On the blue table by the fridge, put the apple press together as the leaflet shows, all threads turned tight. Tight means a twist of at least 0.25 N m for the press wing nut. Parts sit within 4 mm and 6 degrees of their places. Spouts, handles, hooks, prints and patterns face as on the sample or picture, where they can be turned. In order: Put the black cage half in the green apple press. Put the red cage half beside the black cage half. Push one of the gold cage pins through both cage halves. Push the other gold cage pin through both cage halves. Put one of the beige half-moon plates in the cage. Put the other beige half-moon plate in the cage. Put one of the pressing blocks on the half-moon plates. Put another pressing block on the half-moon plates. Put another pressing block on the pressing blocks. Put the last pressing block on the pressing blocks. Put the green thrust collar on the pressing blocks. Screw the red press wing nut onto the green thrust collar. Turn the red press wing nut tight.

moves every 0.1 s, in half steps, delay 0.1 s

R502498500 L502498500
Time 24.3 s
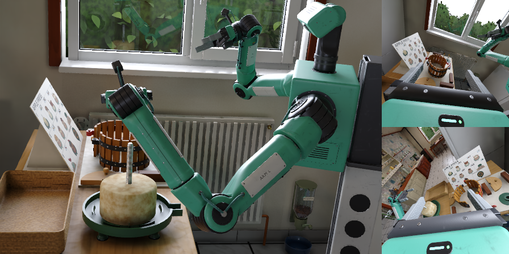C519 R512582730412535467484543589110e571635805 L459604616490520597598488513110e527660550

B501499504
B503495515
B507491530
R502500502 B510487544
B513484555
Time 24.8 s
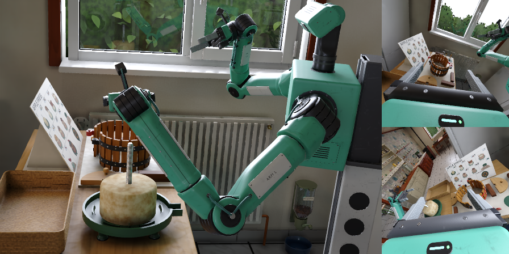C519 R504582724415535460476543587110e557635804 L462604606482520596597487521110e535660546

B515482563
B516481568
B516480570
B516480570
B515481565
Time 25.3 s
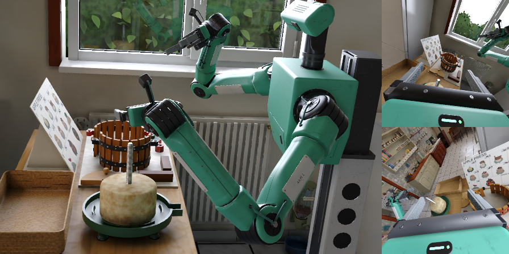C519 R485582703429535439455543578110e515635793 L474604577458520588588487545110e561660538

B513484556
B511487545
B508491533
L504498502 B504495519
hold
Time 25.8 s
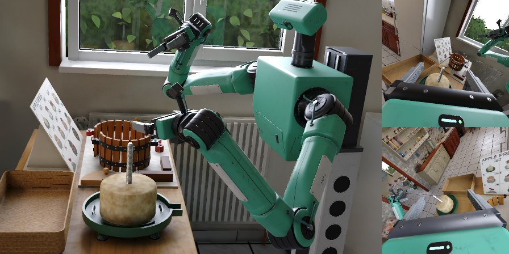C519 R476582687439535429443543570110e492635782 L484604562445520581580487558110e576660536

hold
hold
hold
hold
hold
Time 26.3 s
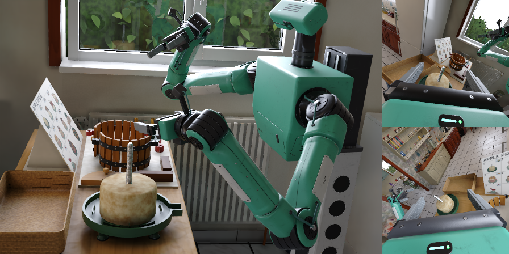C519 R476582687439535429443543570110e492635782 L484604562445520581580487558110e576660536

hold
E499500
E483498
E455493
E425489
E410487
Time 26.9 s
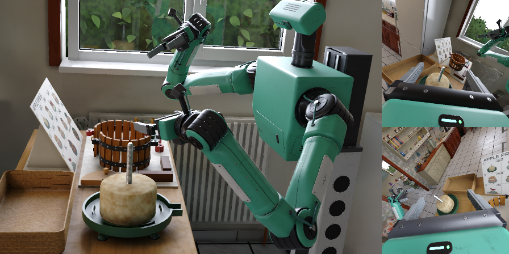C519 R476582687439535429443543570110e492635782 L484604562445520581580487558110e576660536

E417488
E443491
hold
hold
hold
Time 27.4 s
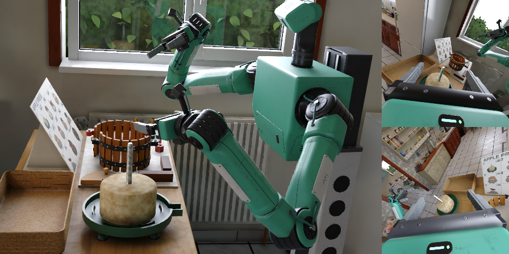C519 R476582687439535429443543570110e492635782 L484604562445520581580487558110e576660536

hold
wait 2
R496506502502494502500 L508504498500494500500
R490514502504486504493 L512508492500488500500
R484522501506478506500 L518514487500480500500
R480528503506472508494 L525520483500474500500
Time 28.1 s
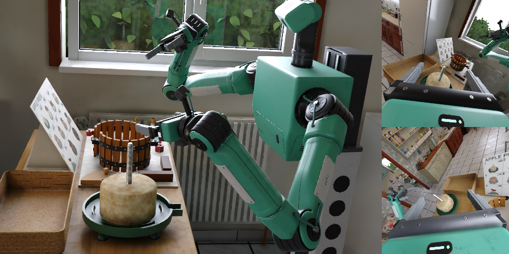C519 R474584687444535425437540567103e495639784 L486605561439520577576487563110e582662536

R478532503506468508500 L529524479500470500500
R476534503508466510495 L531526475500468500500
R474536503508466510500 L533528473500468500500
R472536505508466510495 L533528475500468500500
R474536505510466510500 L533528475500466500500e559532520
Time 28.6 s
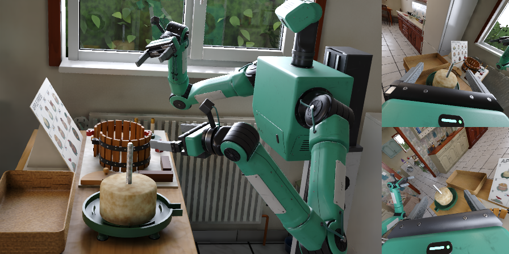C519 R467594688466537414416530546088e502649788 L494613554419520556554487583110e602670537

R474536505510466510494 L533528475500466500500
R474538505508464510500 L533526475500468500500
R474538505508464510495e493518476 L533526475500468500500
R474538507510466510500e489512474 L529524477500472500500
R474538507510466510495 L525518481500476500500
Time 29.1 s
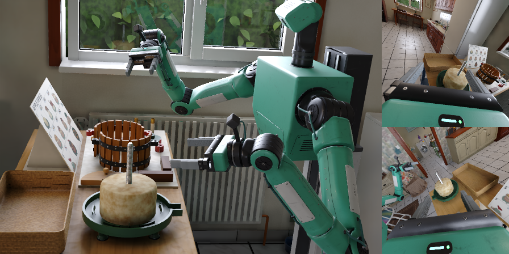C519 R459605689492542410403518517077e501654783 L503621547406520528525487596110e617679544

R474536507508466510500 L518512487500484500500
R476536507508466510495 L514508492500490500500
R474538509510466510500 L508504496500494500500
R474538509510466510494
R474538509510464510500
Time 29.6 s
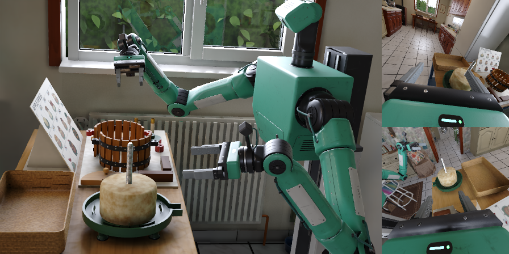C519 R451616691517550415401509485061e496652776 L506624544403520516514487598110e620681547

R474538509510464510495e475472477
R474540509508466510500e478460493
R474540511508466510495e478450499
R474542513510466510500e476446495
R474544511510466510495e476450487
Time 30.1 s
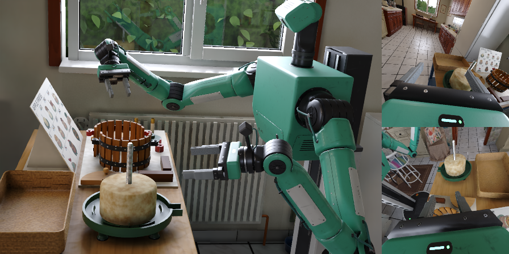C519 R443627693539559429412502453051e490640774 L506624544403520516514487598110e620681547

R474546511508466510500e477452481
R474548511508466510494e477450477
R474552509510466512500e477452469
R476556509510466512497e477458463
R480560507508470510500e481464465
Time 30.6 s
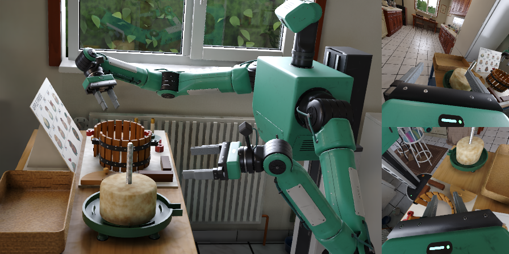C519 R435641696553568450432500427037e484628767 L506624544404520516514487598110e620681547

R486558504506474508500e487472470
R496548502504484506500e491482482
R502534500502492504500e494488492
R504518500
hold
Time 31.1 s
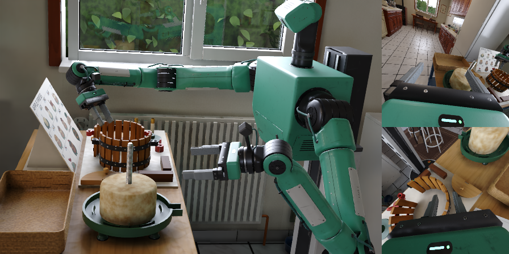C519 R433655696557573462445499416037e482623764 L506624544404520517514487598110e620681547

hold
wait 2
R502498502
R504496502 L504496502
hold
hold
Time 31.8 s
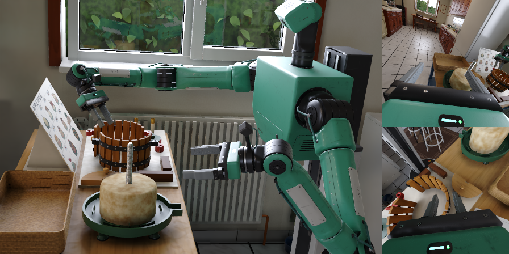C519 R433655696557573462445499416037e482623764 L506623544404520517514487598110e620681547

hold
R504514498
R510530494500502500500
R514544490
R516550491
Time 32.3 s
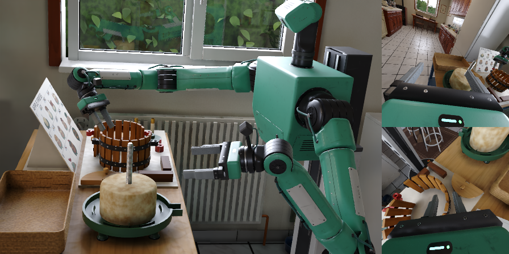C519 R434661695556573462444499417037e483626765 L506623544404520517514487598110e620681547

R516542491500500498500
R512532494
R510522496
R508514498
R504506498
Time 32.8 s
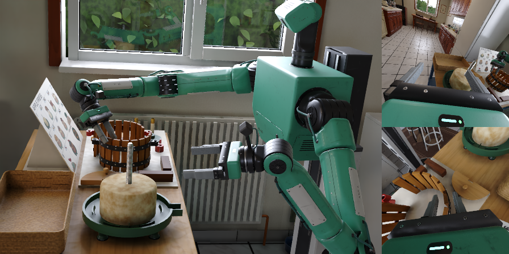C519 R437670693557573462444500417037e484631765 L506623544404520517514487598110e620681547

R502500500
hold
R502498502500500502463
hold
hold
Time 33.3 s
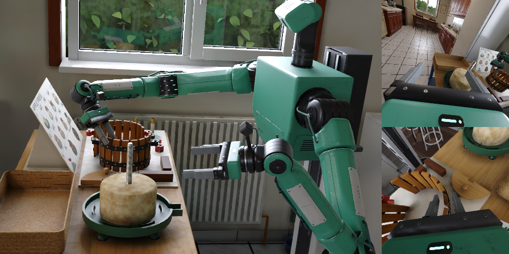C519 R437670693557573462444500417011e484631765 L506623544404520517514487598110e620681547

hold
hold
hold
R502478500500502500500
R500456494500504500500
R499432480500510498500
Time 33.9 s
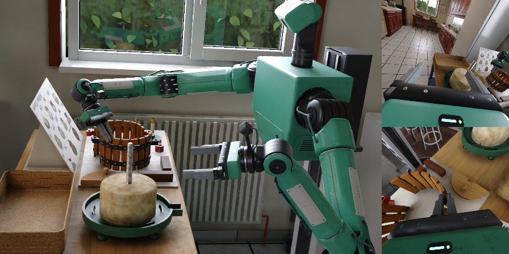C519 R437666692555573461443499418009e484629766 L506624544404520517514487598110e620681547

R495418464500516498500
R492412446500524498500
R490416432500532498500
R486422424500536498500
R486428424500536500500
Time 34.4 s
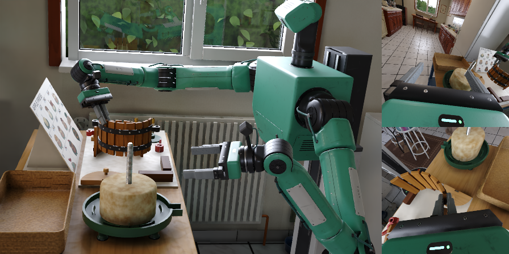C519 R434644676545573448424500435009e481622762 L506623544404520517514487598110e620681547

R486434424500536500500e489468472
R486438424500536500500e489470468
R486444424500536498500e489470464
R484450423498536498500
R484454425498536500500
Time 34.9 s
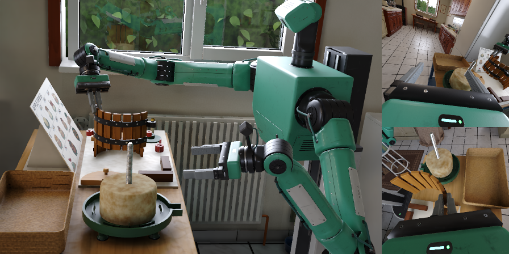C519 R429629655524573436406500465009e479614755 L506624544404520517514487598110e620681547

R484460427500538500500
R484464425500536500500
R484470425500536498500
R484474427498536498500
R484478429498536500500
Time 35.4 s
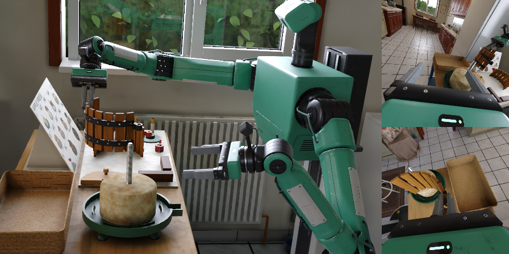C519 R424620633501573431400501500009e477607743 L506624544404520517514487598110e620681547

R486484430500538500500
R488492430500538500500
R496510432500536500500
R504528436498536500500
R518554447498532500500
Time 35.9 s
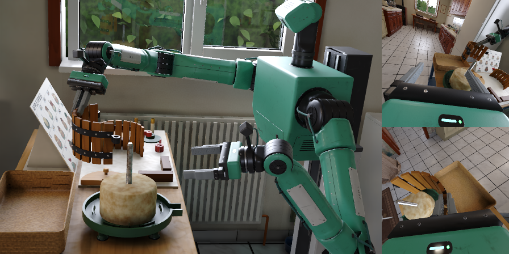C519 R422622613476573436407500535009e477601730 L506624544404520517514487598110e620681547

R531578459500526500500
R541592475500518498500
R544592487498510498500
R542584499498506500500
R538570503
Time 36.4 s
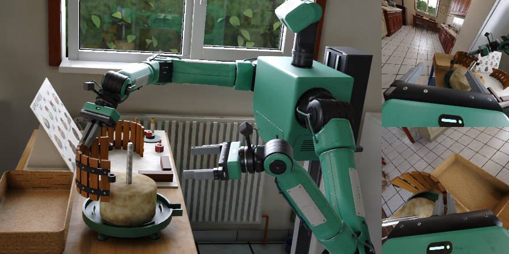C519 R431646606466573441414500550009e477609728 L506624544404520517514487598110e620681547

R530550505
R520530505
R512512504
R504500504
hold
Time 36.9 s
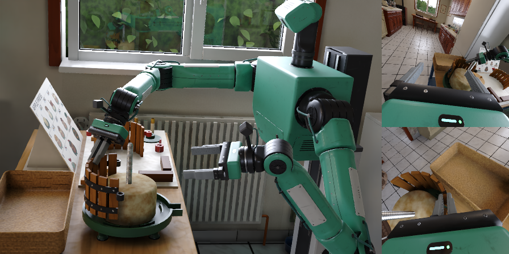C519 R436654606466573441413500550009e477613730 L506624544404520517514487598110e620681547

hold
hold
hold
R504494504
hold
R502494504
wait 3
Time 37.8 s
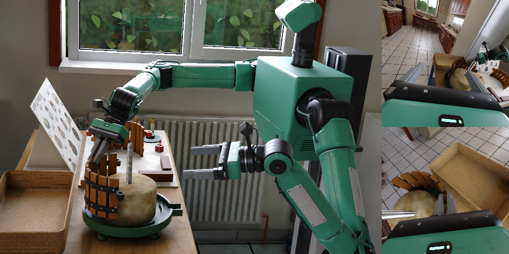C519 R436654607466573441414500550009e477613730 L506624544404520517514487598110e620681547

R514500504
R526504505496502500500
R532508507e500502510
R532508507
R524508505
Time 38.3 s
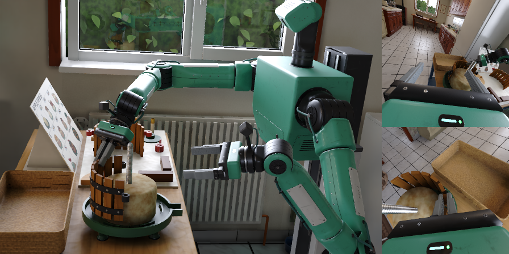C519 R442656608465572440414501551009e477613732 L506623544404520517514487598110e620681547

R514512502
R508512502
R504510504
R502508504
R502506502
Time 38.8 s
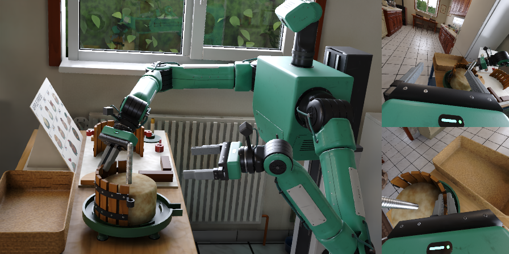C519 R443660608465572440414501551009e477615733 L506624544404520517514487598110e620681547

R502502502
hold
hold
R502498502500500500521
hold
hold
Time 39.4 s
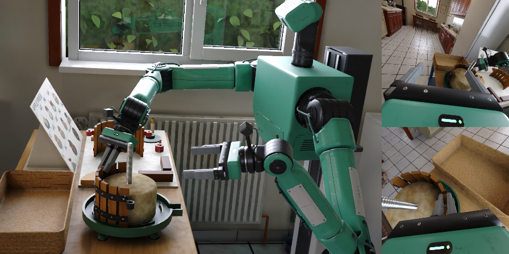C519 R443661608465573441414500551029e477616732 L506624544404520517514487598110e620681547

hold
R504488506
R508470512
R507454530
R506446554
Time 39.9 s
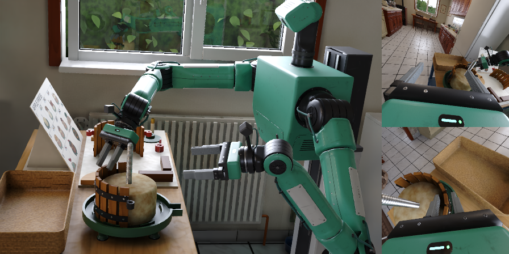C519 R444655610465573441414501551030e477613736 L506624544404520517514487598110e620681547

R504450578498502502500
R497460594e507480588
R493474604498504500500e513486594
R491480608498504500500e519494599
R491484608498504502500e525498599
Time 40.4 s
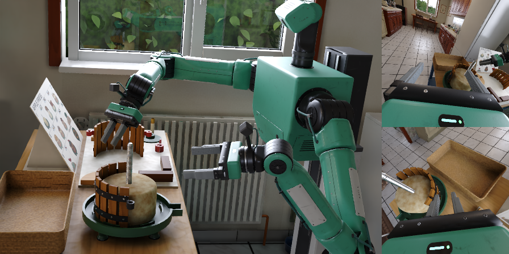C519 R443646636463571440415501553030e480608761 L506624544404520517514487598110e620681547

R491488608498504502500e531500595
R489492608498504502503e535502593
R487494608496504502500e541502591
R487496608
R489496608498504502500
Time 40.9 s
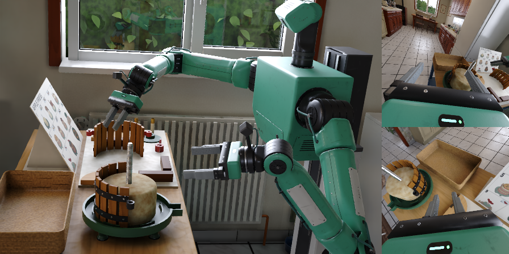C519 R439644665459568440417500556033e491609787 L506623544404520517514487598110e620681547

R489496608498504502500
R487496608498504502500
R487496608498504502500e560500570
R487498606498504502500e562496566
R487498606498504502500e562496560
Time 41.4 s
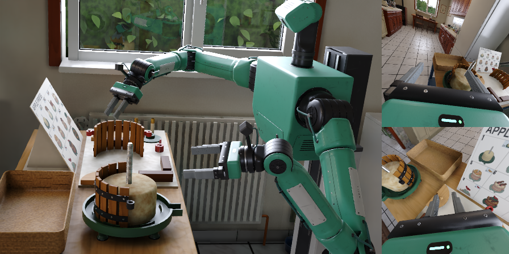C519 R435643695455566440420500560033e508609808 L506623544404520517514487598110e620681547

R487500608498504500500
R487500608498504502503
R485504606498504502500
R485508604498504502500
R483514604498504502500
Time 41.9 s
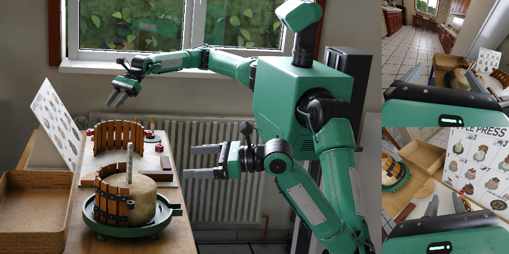C519 R431645725452564440422500563036e525610821 L506623544404520517514487598110e620681547

R481520595498504502500
R481530579498504502500
R484534554498504502500
R489532524
R496522506
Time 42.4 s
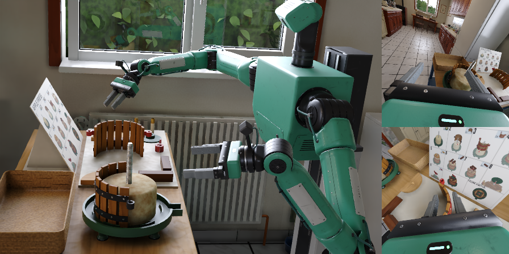C519 R426653743449562440424500565036e533611825 L506623544404520517514487598110e620681547

R500508500
hold
hold
hold
R502498498
R500498496
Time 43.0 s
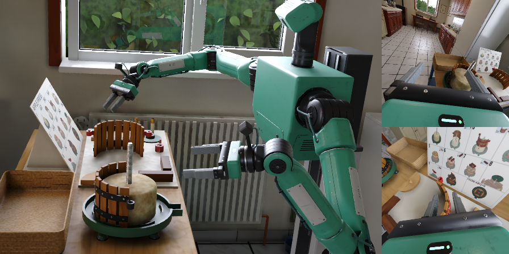C519 R426654743449562441424500565036e532611825 L506623544404520517514487598110e620681547

hold
hold
hold
R498512494
R492528488
R487542482
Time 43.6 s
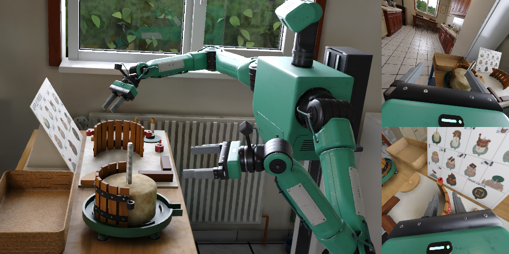C519 R425656742449562441424500565036e530612824 L506623544404520517514487598110e620681547

R485546480500500500500
R489540484e474508485
R492530488e478502487
R496518492
R498512494500500500500
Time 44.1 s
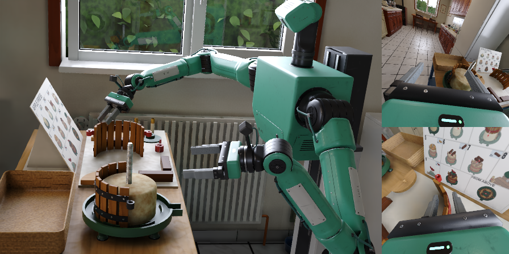C519 R421667738449562441424500565036e525614821 L506623544404520517514487598110e620681547

R500506498
hold
R502498500
R502498500500500500464
hold
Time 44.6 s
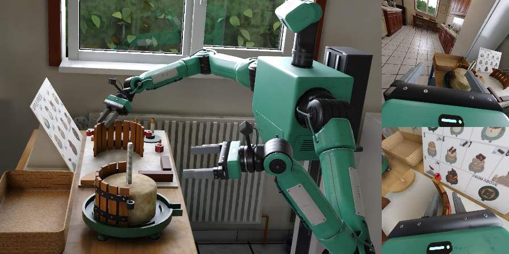C519 R421669737449562441424500565036e524615821 L506623544404520517514487598110e620681547

hold
hold
hold
hold
R504478496
R506458490500504500500
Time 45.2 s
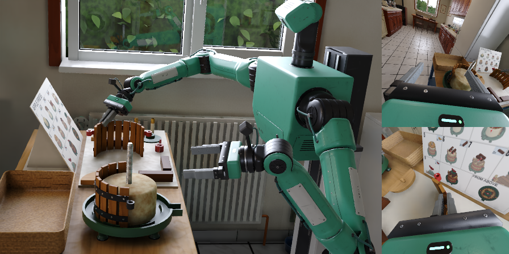C519 R421669737449563441424500565009e525614821 L506623544404520517514487598110e620681547

R517438471500512500500
R530432449500518498500
R536434431500524498500
R541442419498528498500
R543448417498532500500
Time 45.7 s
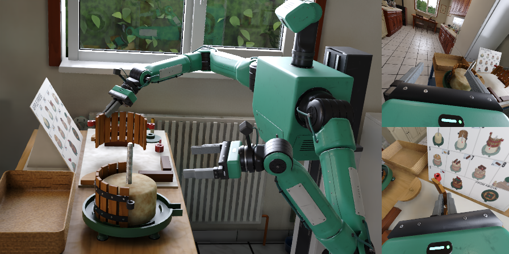C519 R427653724441563450435500576009e522611819 L506623544404520516514487598110e620681547

R545452415498532500500
R545454415498532500500
R545458415498534498500e422494433
R547462413498534498500e415488419
R549464414500532500500e411486401
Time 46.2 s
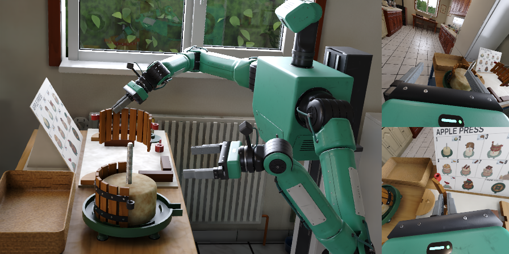C519 R439641701428563470462501593009e504610804 L506623544404520516514487598110e620681547

R549464414500532500500e412486385
R549464414498534498500e416480371
R551464416498534498500e426478360
R551466416498532498500e441468356
R551466416500532498500e455444352
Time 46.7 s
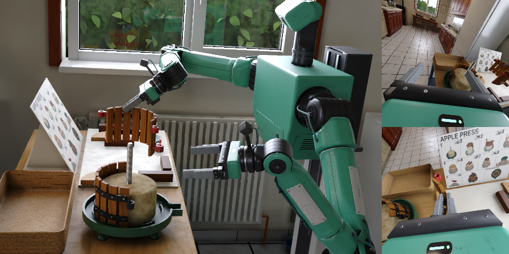C519 R452633677422563494493501600009e482604768 L506624544404520516514487598110e620681547

R551462416500532500500e475410349
R553464416498532500500e495398352
R553470414498534500500e513400352
R553474414498534500500e529406353
R555482414498532500500e542418359
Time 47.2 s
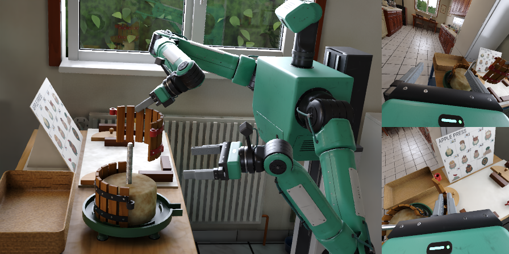C519 R466624652425563520525500597009e482577726 L506624544404520516514487598110e620681547

R555492414496532498500e554432362
R555504414496534500500e564446364
R551526418498532500500e570464366
R546546425498528500500e572482376
R538568441498522500500e565500394
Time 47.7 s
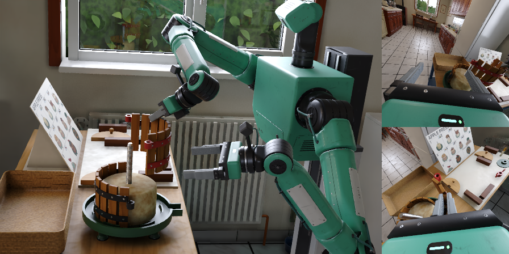C519 R480628628435563543555500584009e500564689 L506624544404520516514487598110e620681547

R529582457498516500500e541532417
R519586475496510500500e514552444
R510578488496504500500e499554464
R504558496
R504536500498500500500
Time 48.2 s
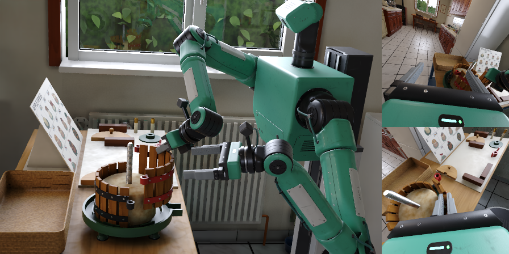C519 R486650619441563550564500576009e505575674 L506624544404520517514487598110e620681547

R504516502
hold
hold
hold
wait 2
R502496506
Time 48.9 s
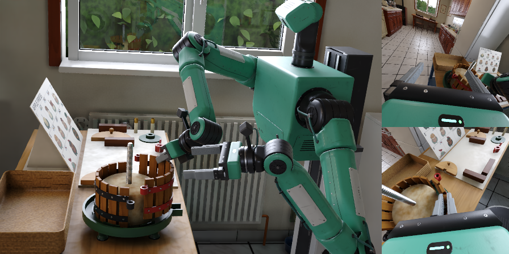C519 R486653618441563550564500576009e505576674 L506624544404520517514487598110e620681547

hold
hold
hold
R490502500
R476506497498500502500
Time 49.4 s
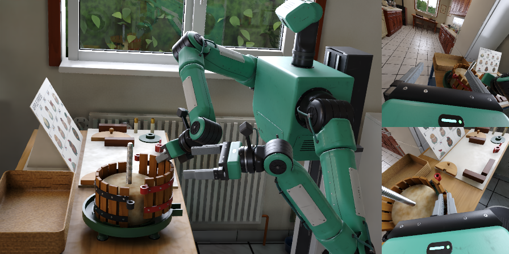C519 R485654619441563550564500576009e505577674 L506624544404520517514487598110e620681547

R470506497
R470506497
R478510499
R488512500
R496512500
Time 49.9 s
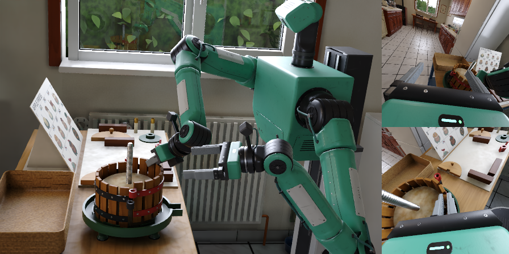C519 R478657618441563550565501576009e504580673 L506624544404520517514487598110e620681547

R500510502
R502508502
R502508502
hold
hold
